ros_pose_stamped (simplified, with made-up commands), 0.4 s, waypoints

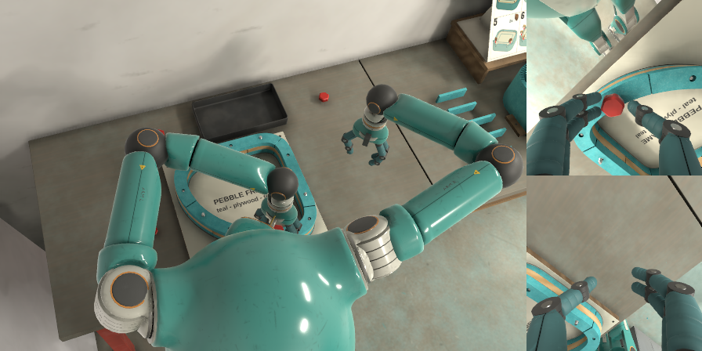R 378 -399 139, 0 -1 -100, -61 -79 0, 48, tips 0 -33 145, 12 32 147, -12 32 146. L 232 -119 101, 0 -1 -100, 64 76 -1, 36, tips 0 28 146, 12 -26 146, -12 -26 146. Base. Camera -299 106 1325, 49 -16 -86, -25 -97 4
right_pose: {position: {x: 0.3782, y: -0.3991, z: 0.1389}, orientation: {x: 0.946, y: -0.324, z: 0.002, w: 0.003}}
right_gripper: {position: 0.0480}
right_thumb: {thumb_x: 0.0000, thumb_y: -0.0331, thumb_z: 0.1454}
right_index: {index_x: 0.0115, index_y: 0.0323, index_z: 0.1468}
right_middle: {middle_x: -0.0115, middle_y: 0.0318, middle_z: 0.1464}
left_pose: {position: {x: 0.2316, y: -0.1195, z: 0.1008}, orientation: {x: -0.343, y: -0.939, z: 0.007, w: 0.000}}
left_gripper: {position: 0.0361}
left_thumb: {thumb_x: 0.0000, thumb_y: 0.0275, thumb_z: 0.1460}
left_index: {index_x: 0.0115, index_y: -0.0257, index_z: 0.1461}
left_middle: {middle_x: -0.0115, middle_y: -0.0257, middle_z: 0.1465}
base: {forward: 0.0000, left: 0.0000, turn_left: 0.000}

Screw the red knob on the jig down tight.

right_gripper: {position: 0.0482}
right_thumb: {thumb_x: 0.0000, thumb_y: -0.0334, thumb_z: 0.1454}
right_index: {index_x: 0.0115, index_y: 0.0324, index_z: 0.1467}
right_middle: {middle_x: -0.0115, middle_y: 0.0314, middle_z: 0.1463}
left_pose: {position: {x: 0.2316, y: -0.1194, z: 0.1007}, orientation: {x: -0.358, y: -0.934, z: 0.004, w: 0.001}}
left_gripper: {position: 0.0216}
left_thumb: {thumb_x: 0.0000, thumb_y: 0.0185, thumb_z: 0.1454}
left_index: {index_x: 0.0115, index_y: -0.0197, index_z: 0.1461}
left_middle: {middle_x: -0.0115, middle_y: -0.0180, middle_z: 0.1465}
base: {forward: -0.0001, left: -0.0001, turn_left: 0.000}
